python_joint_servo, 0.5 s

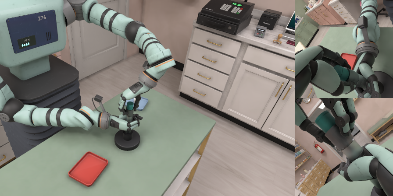R joints 21 -6 -22 82 -163 12 -111, 547 86 103, 34 94 0, 94 -34 -1, 0, tips 19 52 93, 17 35 59, 4 33 58. L joints 79 30 -57 58 140 -99 -40, 533 34 161, 0 0 -100, 36 93 0, 21, tips 12 -21 104, 20 -55 105, 5 -54 105. Torso joints 312. Base. Camera 887 -429 664, -42 68 -61, 80 59 10
right.servo_j([0.375, -0.110, -0.391, 1.426, -2.838, 0.201, -1.938])
right.gripper.move(0.000)
right.move_thumb(0.019, 0.052, 0.093)
right.move_index(0.017, 0.035, 0.059)
right.move_middle(0.004, 0.033, 0.058)
left.servo_j([1.380, 0.515, -0.994, 1.016, 2.442, -1.735, -0.697])
left.gripper.move(0.021)
left.move_thumb(0.012, -0.021, 0.104)
left.move_index(0.020, -0.055, 0.105)
left.move_middle(0.005, -0.054, 0.105)
torso.move(0.312)
base.move(0.000, 0.000, 0.000)

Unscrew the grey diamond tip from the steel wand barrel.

right.servo_j([0.379, -0.104, -0.394, 1.426, -2.836, 0.204, -1.938])
right.move_thumb(0.020, 0.061, 0.086)
right.move_index(0.017, 0.035, 0.050)
right.move_middle(0.004, 0.037, 0.054)
left.servo_j([1.393, 0.784, -1.208, 1.618, 1.633, -1.097, 0.572])
left.gripper.move(0.006)
left.move_thumb(0.015, -0.040, 0.098)
left.move_index(0.018, -0.046, 0.102)
left.move_middle(0.005, -0.045, 0.101)
